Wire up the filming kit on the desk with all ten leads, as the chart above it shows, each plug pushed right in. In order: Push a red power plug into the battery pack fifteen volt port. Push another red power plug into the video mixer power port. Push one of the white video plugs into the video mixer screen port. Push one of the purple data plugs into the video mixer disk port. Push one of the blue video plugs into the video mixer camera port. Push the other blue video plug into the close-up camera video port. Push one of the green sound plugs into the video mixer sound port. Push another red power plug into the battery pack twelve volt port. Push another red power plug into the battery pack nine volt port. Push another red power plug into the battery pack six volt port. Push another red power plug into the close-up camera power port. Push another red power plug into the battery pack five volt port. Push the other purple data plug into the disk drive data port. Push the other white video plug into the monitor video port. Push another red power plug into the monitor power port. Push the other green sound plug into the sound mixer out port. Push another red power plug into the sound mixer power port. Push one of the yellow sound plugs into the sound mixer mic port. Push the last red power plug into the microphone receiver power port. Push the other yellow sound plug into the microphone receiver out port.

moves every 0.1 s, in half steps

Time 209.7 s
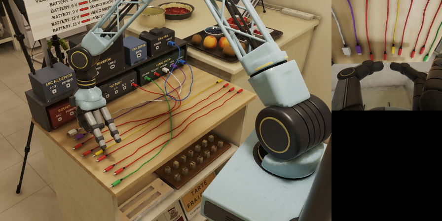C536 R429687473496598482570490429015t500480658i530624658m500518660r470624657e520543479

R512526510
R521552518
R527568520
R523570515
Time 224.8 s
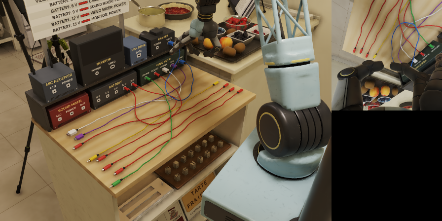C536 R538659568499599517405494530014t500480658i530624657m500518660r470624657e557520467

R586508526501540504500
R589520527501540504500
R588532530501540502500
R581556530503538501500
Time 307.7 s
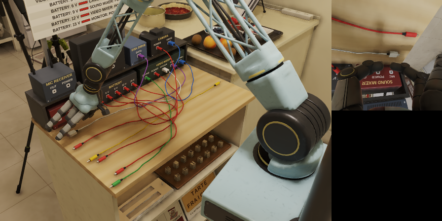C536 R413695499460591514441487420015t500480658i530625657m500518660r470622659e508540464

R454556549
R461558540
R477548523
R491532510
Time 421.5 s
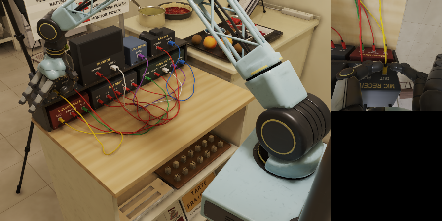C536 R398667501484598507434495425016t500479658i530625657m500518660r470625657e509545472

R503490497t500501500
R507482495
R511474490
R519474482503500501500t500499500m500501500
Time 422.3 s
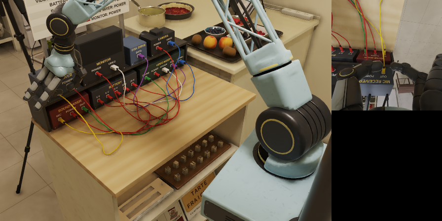C536 R409656490479597512434495425019t500478658i530625657m500520660r470625657e520531463

R573474420508500510500t500497500m500502500
R574480422508500510500t500498500
R568486430507500506500t500497500m500503500
R557492441506500504500t500499500m500501500
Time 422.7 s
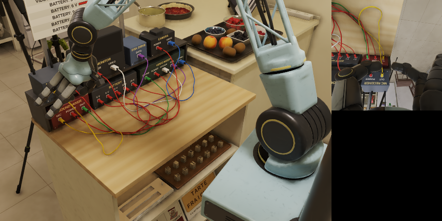C536 R424652475472594517435495424023t500476658i530625657m500522660r470625657e532517447

R543496454503500503500t500497500m500503500
R533498467501502502500t500498500m500501500
R520498478t500496500m500504500
R512500487500500500500t500499500m500501500
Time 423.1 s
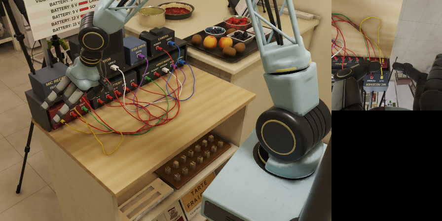C536 R430652469471594519434495425029t500473657i530625657m500525660r470625657e537513439

R506502493t500496501m500504500
hold
hold
hold
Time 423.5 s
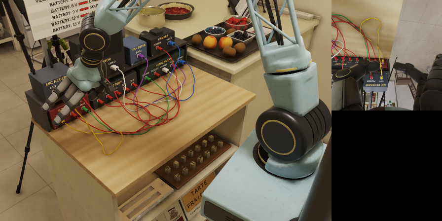C536 R430652468471594519434495425034t500470658i530625657m500528660r470625657e537512438

Rt500499500
hold
hold
hold
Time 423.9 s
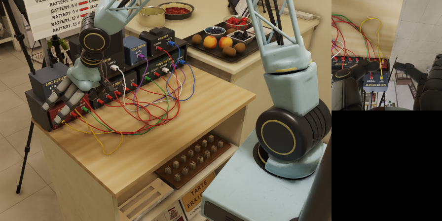C536 R430652468471594519434495425035t500470658i530625657m500528660r470625657e537512439

hold
hold
hold
hold
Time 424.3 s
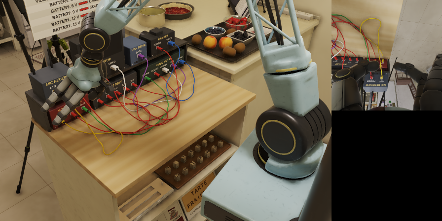C536 R430652468471594519434495425035t500470658i530625657m500528660r470625657e537512439

done
